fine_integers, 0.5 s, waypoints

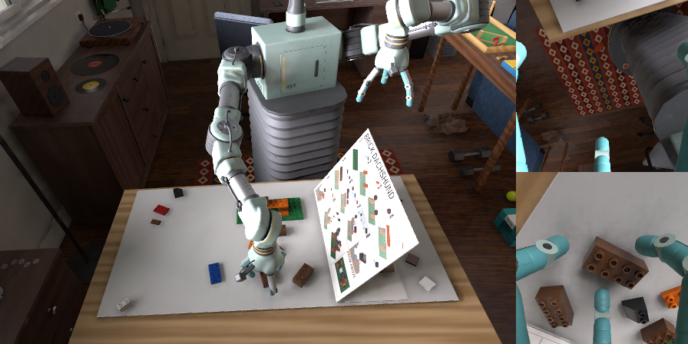R 658 -304 39, 0 1 -100, -100 1 0, 70, tips 0 -43 145, 37 22 145, -37 22 145. L 342 176 353, 0 0 -100, 0 -100 0, 142, tips 0 82 147, 71 -41 147, -71 -41 147. Base. Camera 1138 -413 906, -71 16 -68, 26 96 -5
65847,-30380,3893,-22133,22266,78,7037,0,-4310,14535,3736,2191,14529,-3728,2172,14538,34169,17572,35255,-31414,-7,10,14210,0,8201,14657,7112,-4100,14653,-7110,-4102,14653,0,0,0

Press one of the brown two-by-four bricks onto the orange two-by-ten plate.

65870,-30352,3209,-22164,22335,93,6982,0,-4349,14538,3722,2194,14536,-3714,2175,14545,34110,17535,35274,-31415,-6,13,14210,0,8202,14656,7112,-4100,14653,-7111,-4102,14653,-14,-38,-2
